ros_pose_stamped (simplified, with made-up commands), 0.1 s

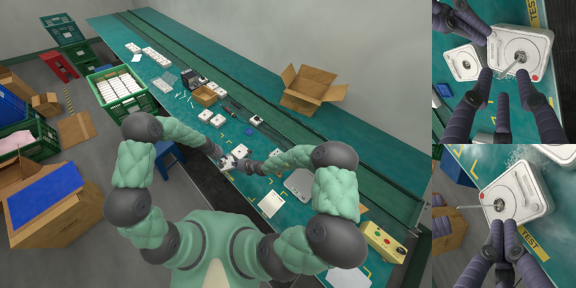R 475 -62 864, 42 54 -73, 46 -82 -34, 2. L 489 7 900, 19 -43 -89, -77 49 -40, 30. Camera 46 7 1709, 56 6 -83, 10 -99 0
right_pose: {position: {x: 0.4753, y: -0.0624, z: 0.8640}, orientation: {x: -0.913, y: -0.177, z: -0.277, w: 0.240}}
right_gripper: {position: 0.0019}
left_pose: {position: {x: 0.4894, y: 0.0067, z: 0.9004}, orientation: {x: 0.443, y: -0.864, z: 0.239, w: 0.015}}
left_gripper: {position: 0.0299}

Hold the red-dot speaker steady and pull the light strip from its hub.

right_pose: {position: {x: 0.4880, y: -0.0454, z: 0.8274}, orientation: {x: -0.914, y: -0.175, z: -0.279, w: 0.239}}
right_gripper: {position: 0.0000}
left_pose: {position: {x: 0.4954, y: -0.0007, z: 0.8752}, orientation: {x: 0.441, y: -0.865, z: 0.240, w: 0.015}}
